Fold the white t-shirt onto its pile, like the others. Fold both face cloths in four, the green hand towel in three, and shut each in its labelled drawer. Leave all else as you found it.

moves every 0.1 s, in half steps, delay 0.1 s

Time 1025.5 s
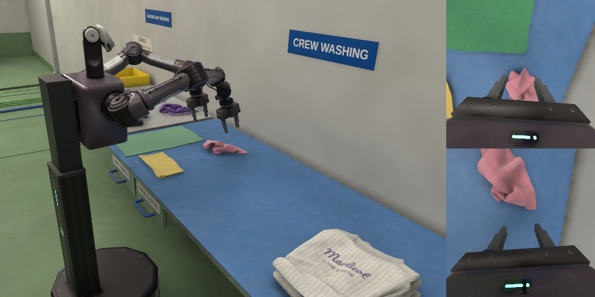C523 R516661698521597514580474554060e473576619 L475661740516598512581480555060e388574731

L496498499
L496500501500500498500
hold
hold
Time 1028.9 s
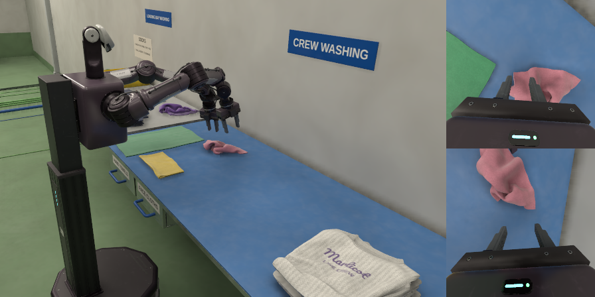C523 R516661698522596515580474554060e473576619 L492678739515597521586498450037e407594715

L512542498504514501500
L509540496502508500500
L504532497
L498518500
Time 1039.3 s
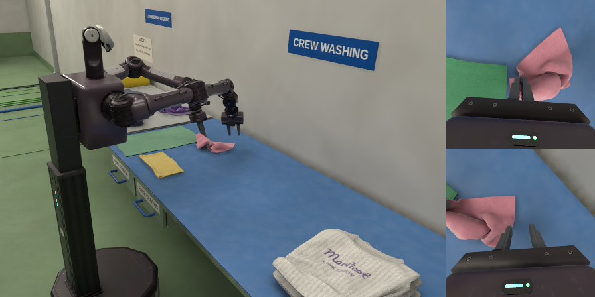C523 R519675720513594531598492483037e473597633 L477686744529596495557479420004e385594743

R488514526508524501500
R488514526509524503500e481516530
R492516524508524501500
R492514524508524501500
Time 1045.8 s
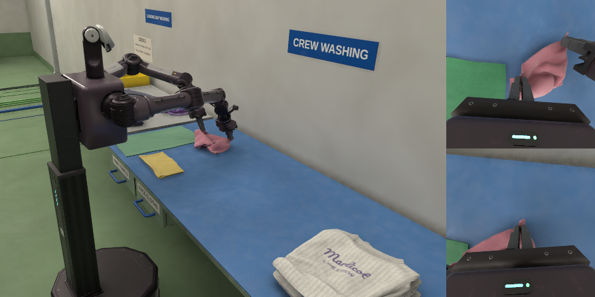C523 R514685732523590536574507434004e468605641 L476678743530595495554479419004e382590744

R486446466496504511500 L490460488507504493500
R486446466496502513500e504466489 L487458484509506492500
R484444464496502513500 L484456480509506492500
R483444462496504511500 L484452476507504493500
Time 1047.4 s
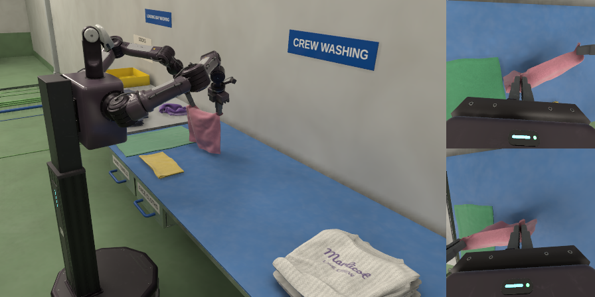C523 R497638699504595531563522426004e475574605 L464637727541591499534484407004e363568745

R468460459501504504500e493476459 L484460480499510504500
R466464457501504504500e495486460 L482464479499510504500
R464468458503506504500e497492458 L480468479499510504500
R464472458e491484459 L476472478499510504500
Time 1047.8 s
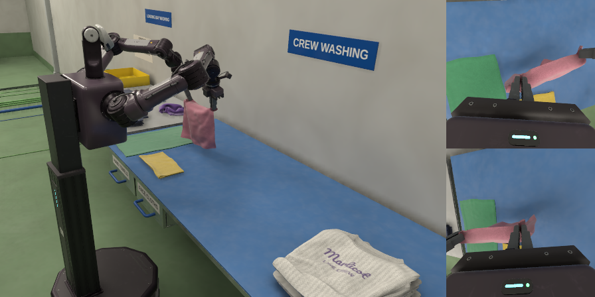C523 R491631691502595532560524424004e474571597 L461630723538593495528483405004e361565744

R460476458500502502500e487482462 L473476476499508504500
R456478459500502502500e491492463 L469478473499508504500
R456480457498504502500e487488464 L465480472501508504500
R454484455e483484462 L460484470501508504500
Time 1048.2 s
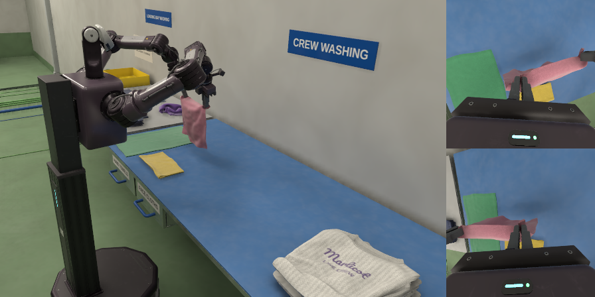C523 R482626682502594533558526423004e472568586 L455625717535593492522483404004e359563743

R452486458500502500500e487492464 L458486471501508504500
R460490467500502500500 L465490476501508504500
R473494476 L475496484
R488498488 L487500494500502502500
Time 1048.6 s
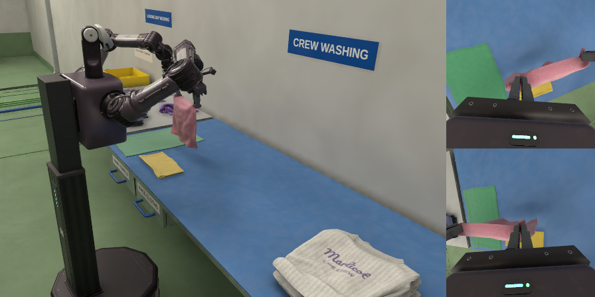C523 R472623675502594534557527422004e469566577 L448622711532594490517484403004e354561743

R497500494
hold
hold
hold
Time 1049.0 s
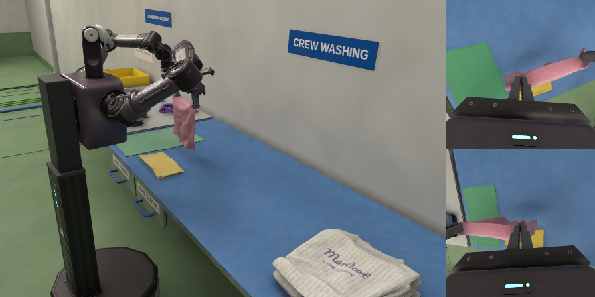C523 R471623674502594533557527422004e469567576 L447622711532594489517483403004e354561743

R500498498
hold
hold
hold
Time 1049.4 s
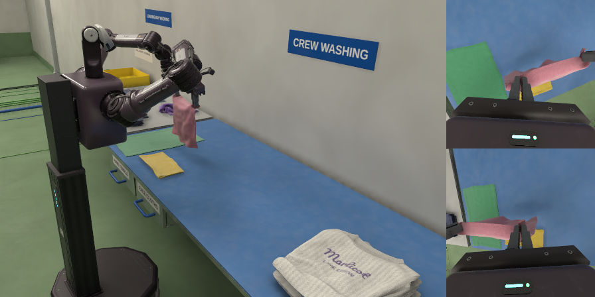C523 R471623674502594534557527422004e469567576 L447622711532594489517483403004e354561743

hold
hold
hold
hold
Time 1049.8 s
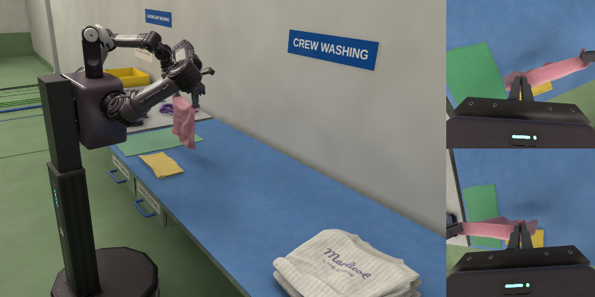C523 R471623674502594534557527422004e469567576 L447622711532594489517483403004e354561743

hold
hold
hold
hold
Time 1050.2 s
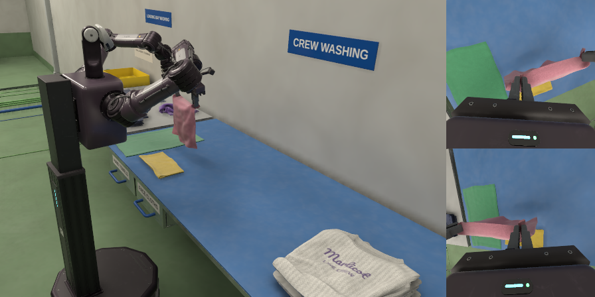C523 R471623674502594534557527422004e469567576 L447622711532594489517483403004e354561743

hold
hold
hold
hold
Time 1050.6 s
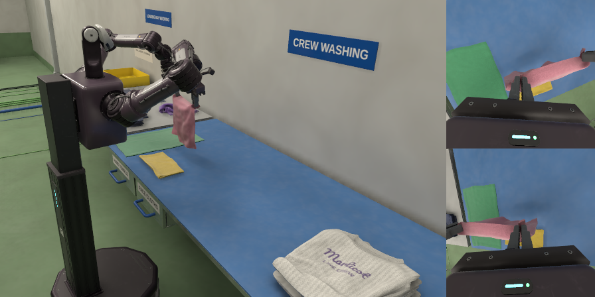C523 R471623674502594534557527422004e469567576 L447622711532594489517483403004e354561743

hold
hold
hold
hold
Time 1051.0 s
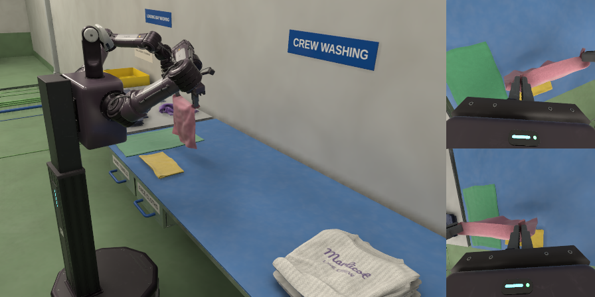C523 R471623674502594534557527422004e469567576 L447622711532594489517483403004e354561743

hold
hold
hold
hold
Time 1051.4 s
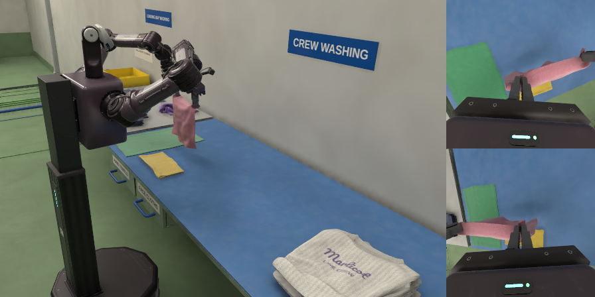C523 R471623674502594534557527422004e469567576 L447622711532594489517483403004e354561743

hold
hold
hold
hold
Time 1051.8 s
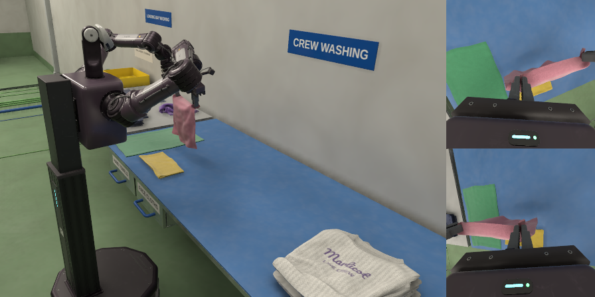C523 R471623674502594534557527422004e469567576 L447622711532594489517483403004e354561743

hold
hold
hold
hold
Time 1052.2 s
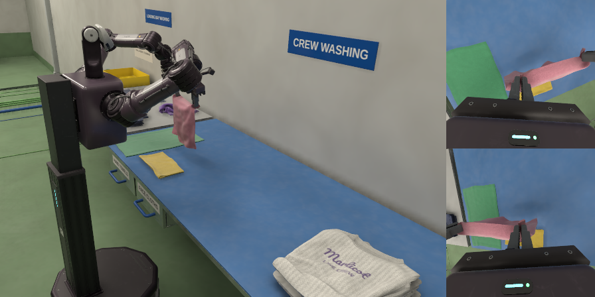C523 R471623674502594534557527422004e469567576 L447622711532594489517483403004e354561743

hold
hold
hold
R500502498498502500500 L496502501
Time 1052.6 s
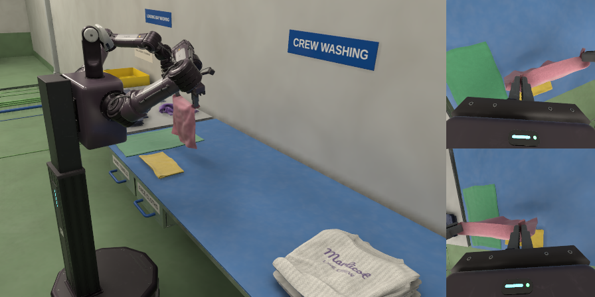C523 R471623674502594534557527422004e469567576 L447622711532594489517483403004e354561743

R503510493 L497512496500500502500
R504522489496500501500 L498526490503500504500
R506536487494500499500 L503540483503500504500
R507544484494500499500 L505550481503500506500
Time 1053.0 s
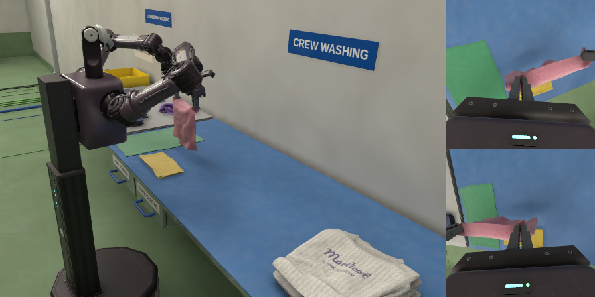C523 R472626673502595532556525421004e469568576 L448626709530595490517484403004e355561743

R508546486494500499500 L503552485503500506500
R506546491494500501500e507510507 L505550491503500504500
R508544497496500499500e506508511 L506548499503500504500
R513542504e509510515 L511546506
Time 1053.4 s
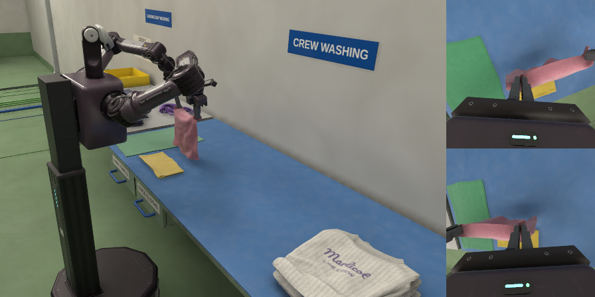C523 R474637670501596528556522420004e471571576 L449637706527596491518486403004e361564743

R520542511498500498500 L521544513
R529542515 L527544517502500502500
R534542520498500498500 L532544523504500501500
R538542522 L535542524
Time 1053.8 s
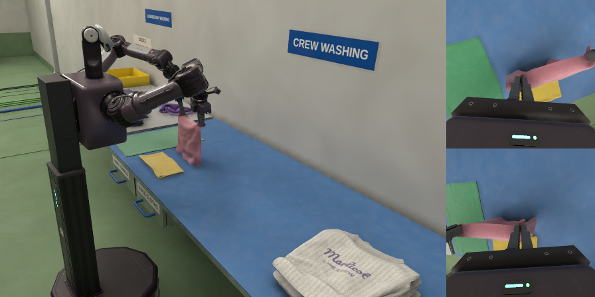C523 R479647673502596526557521420004e473573579 L455647709525597492518488402004e368568743

R536542522498502498500 L533542527e535514490
R534540522497502496500 L531540525504500499500e534514488
R532540521 L529540523
R530540519499500496500 L529542523504500499500
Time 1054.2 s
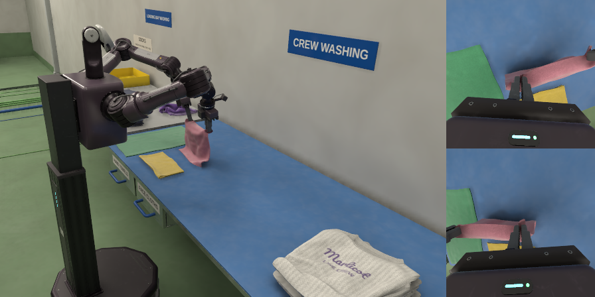C523 R488657679503597525556519420004e477577588 L464657714525597494518489402004e376572741

R530540519501500494500e508510533 L529542523506500499500
R530540519501502494500 L527542524506500497500
R530538521e510524533 L527540524
R530540521499500494500e514538532 L527542526504498497500
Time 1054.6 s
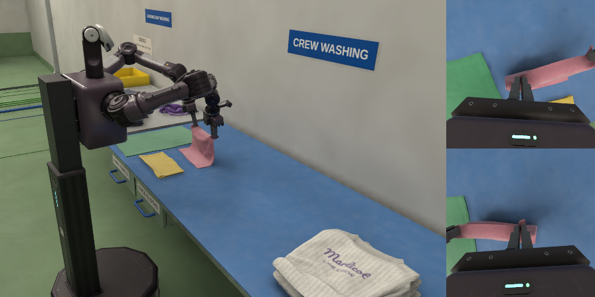C523 R495666683506597526557518420004e478580594 L471666719526596496518491402004e382577739

R532540521499500494500e510530535 L529540525506498497500
R532540519501502494500 L529540525506500497500
R532538519 L527540526506500499500
R530538521499500494500 L529538525506500497500
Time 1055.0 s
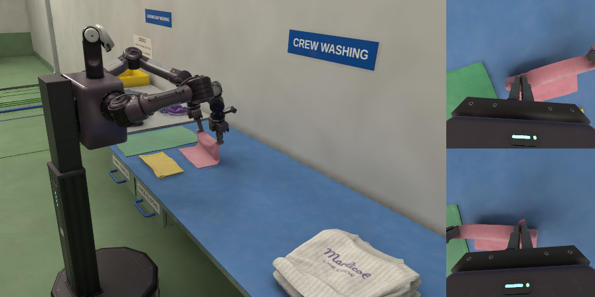C523 R502675688509596526557517419004e480586600 L478675724527596499519493402004e388583737

R532538521499500494500 L529540525506500497500
R532538521501502494500 L527540528508498497500
R532538521503502491500 L527540528507498495500
R534538520503500491500 L529540525507500495500
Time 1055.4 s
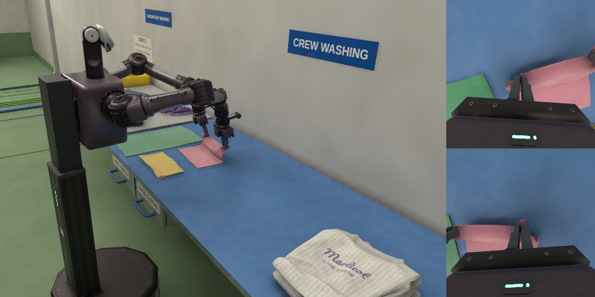C523 R509684693513595527557515419004e481591606 L485684729530595502519496402004e393589734

R534536520501500492500 L531536527507500495500
R534534522501502492500 L532534529507498495500
R537532524502502489500 L532532531509498494500
R537528524502500489500 L534528531511498494500e528548473
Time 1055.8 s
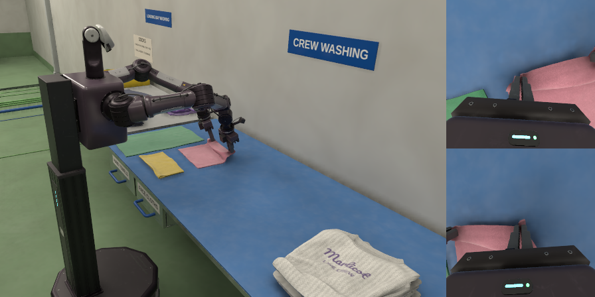C523 R516691698517594528557514419004e481595611 L492691734533594505520499402004e398595731

R532520519503500491500 L527520526509498494500
R522510512501502492500 L516514520
R509504505 L506506511504500497500
R502500500 L497502507504500499500
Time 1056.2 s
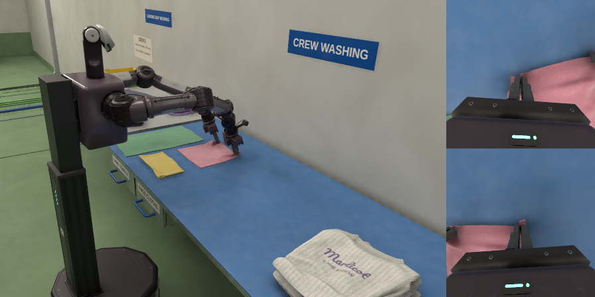C523 R522695702522593530558512419004e480600617 L498695738536593509520502402004e402602726

hold
hold
R502498498500500500540 L494500503502498500540
R500498498500500500540 L494500503502498500540
